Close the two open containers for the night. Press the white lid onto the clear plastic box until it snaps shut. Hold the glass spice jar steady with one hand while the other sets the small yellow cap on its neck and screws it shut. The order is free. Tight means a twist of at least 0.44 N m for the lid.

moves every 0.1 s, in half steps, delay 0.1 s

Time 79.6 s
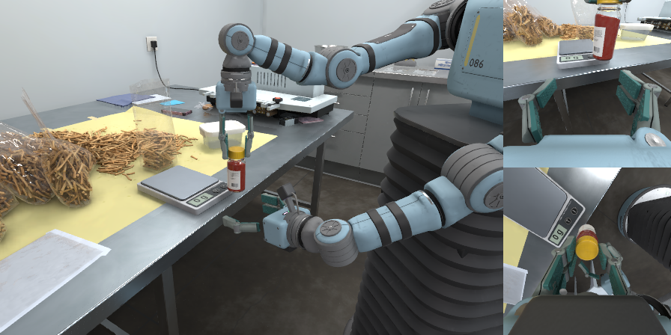C525 R494563429500600499600500502037e550521445 L502593405436521574575500566100e591550364

R481496611502526501500
R488506610501526503500
R494512612501524503500
R500516612503524503500
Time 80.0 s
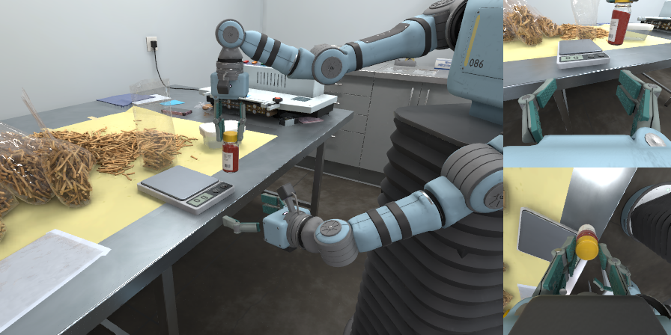C525 R490563455499600498598500481037e548522463 L502593405436521574575500566100e591550364

R504518612503524503500
R511518610502524505500
R519516607502526505500
R530512607502526505500
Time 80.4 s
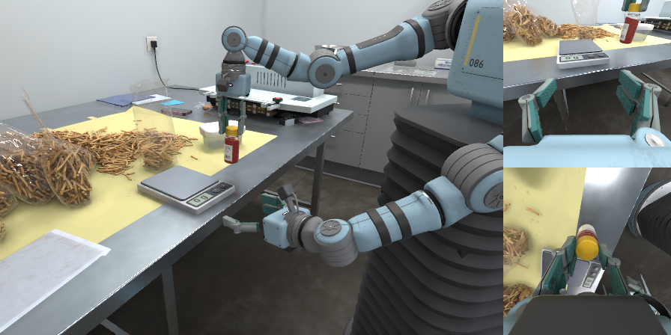C525 R491566475496600499594503466037e550526475 L502593405436521574575500566100e591550364

R540512605503526503500
R552510601503526503500
R562508592501526503500
R576506578500528500500
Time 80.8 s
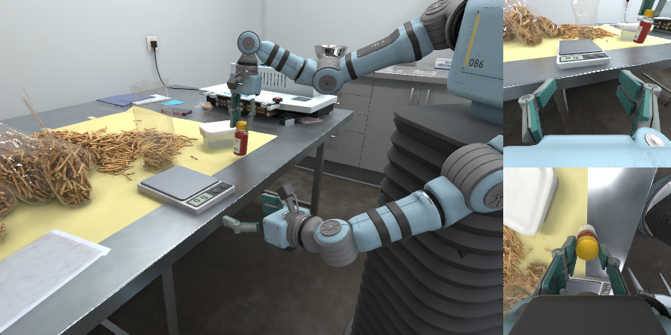C525 R498569497492600501586508449037e559533492 L502593405436521574575500566100e591550364

R587504561499530497500
R586504537497528492500
R579504517494524489500
R566506503494518487500
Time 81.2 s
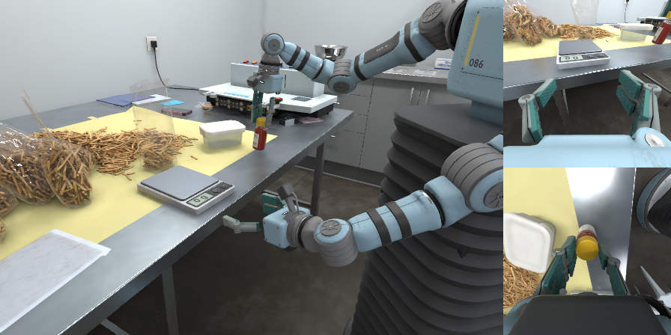C525 R515570510491600503573508433037e576535512 L502593406436521574575500566100e591550364

R549508496494512489500 L500500500
R533512494496508490500
R519514495497504492500
R509514495
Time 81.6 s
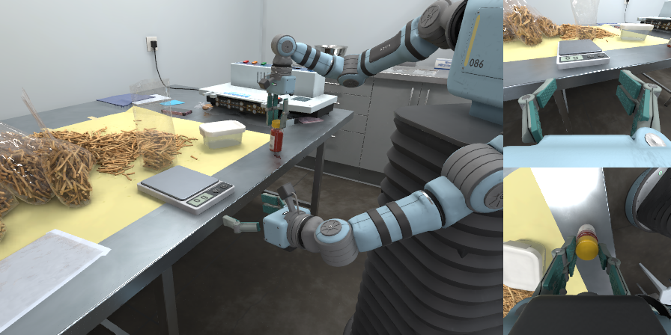C525 R526572510499600500566501425037e583533519 L502593406436521574575500566100e591550364

R503512497
R501506498
hold
hold
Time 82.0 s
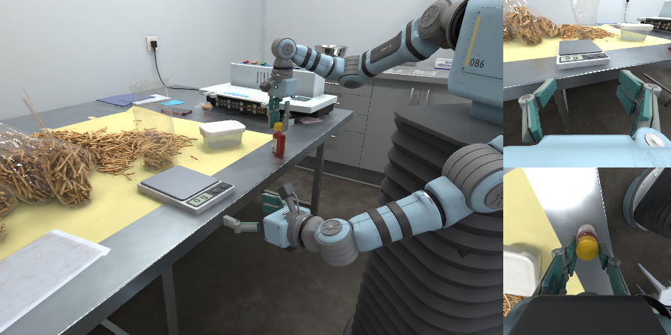C525 R527573510500600500566500425037e584533519 L502593405436521574575500566100e591550364

hold
hold
R500500500
hold
hold
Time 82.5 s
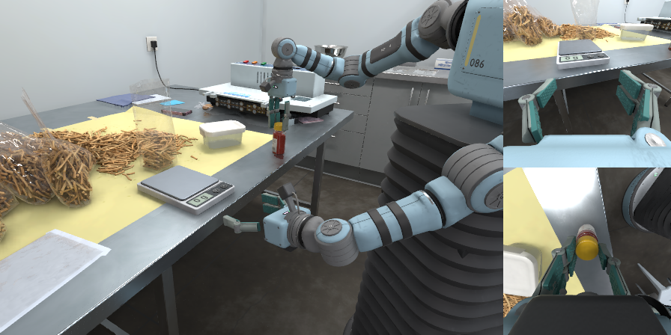C525 R527573510500600500566500425037e584533519 L502593406436521574575500566100e591550364

hold
R500498500
hold
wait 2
R501500498500500500540
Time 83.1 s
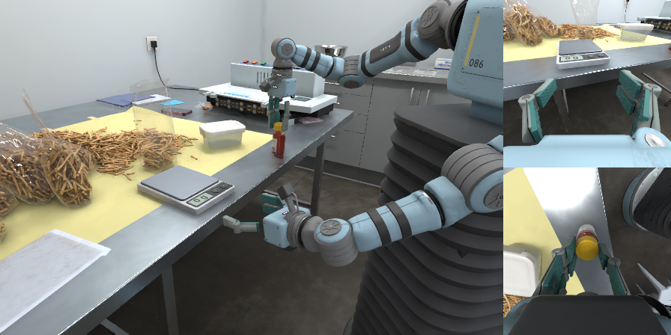C525 R527573510500600500566499425037e584533519 L502593406436521574575500566100e591550364

R501500498500500500540
R500498500500500500540
hold
R502500501
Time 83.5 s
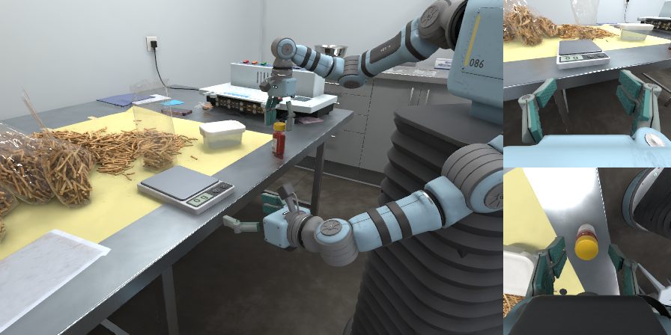C525 R527573510500600500566499425080e584533519 L502593406436521574575500566100e591550364

hold
R503498499
R503490497
R509480495500502500500
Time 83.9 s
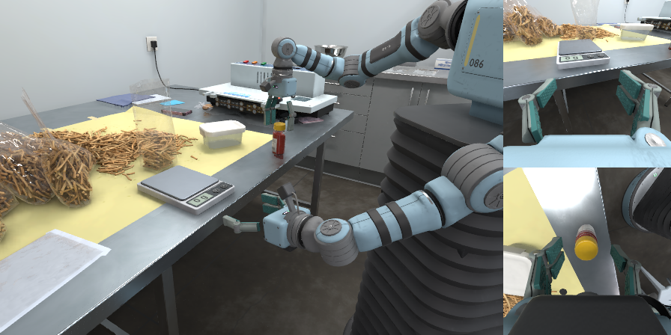C525 R527573510500600500566500425080e584533520 L502593406436521574575500566100e591550364

R519468490
R529456486
R542442480
R551440475
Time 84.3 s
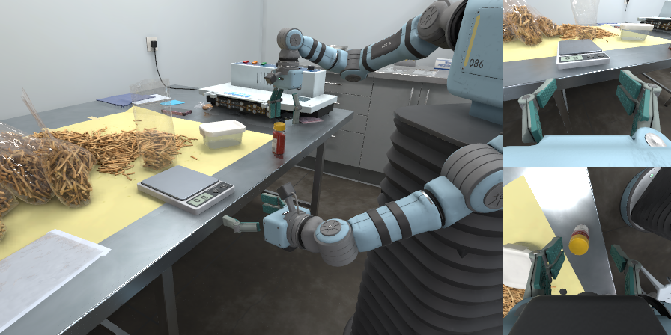C525 R532566507499600500566501424080e586528523 L502593406436521574575500566100e591550364

R543452479497500497500
R527470487
R510486496
hold
